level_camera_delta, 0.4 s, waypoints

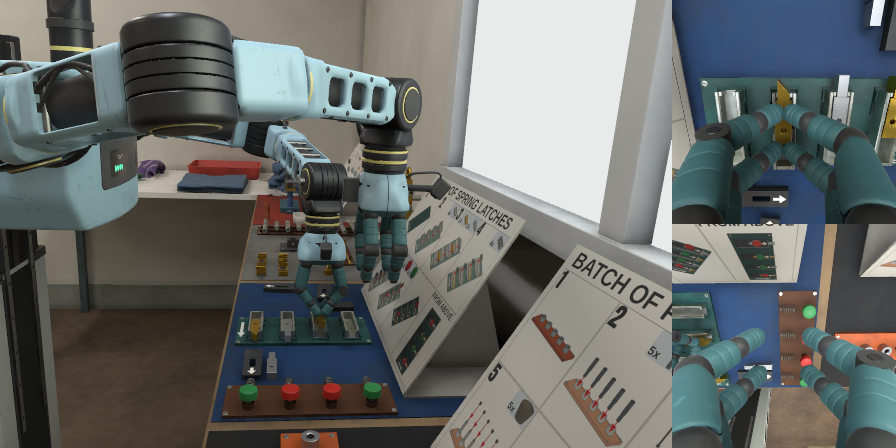R 67 229 702, 0 100 0, 10 0 -100, 29, tips 19 -23 131, 19 23 131, -19 23 131, -19 -23 131. L -12 365 881, 1 99 -13, -100 0 -10, 0, tips 18 7 130, 19 -8 130, -19 -8 130, -19 7 130. Base. Camera 419, 1 24 97, 100 -4 0

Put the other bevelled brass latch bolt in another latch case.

R500500500500500500499t500501500i500499500m500499500r500501500 L500510500501500499500t500487493i500520489m500520489r500482490 B500500500
